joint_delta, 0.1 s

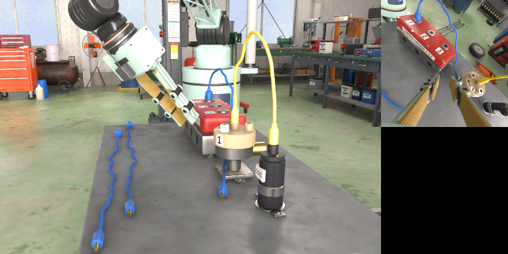R joints 30 59 69 29 80 10, 844 -283 130, -10 62 -78, 81 51 30, 35. Torso joints 146. Camera 1737 -433 331, -95 18 -25, 19 98 -1

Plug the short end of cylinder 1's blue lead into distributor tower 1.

R472518438448485492500
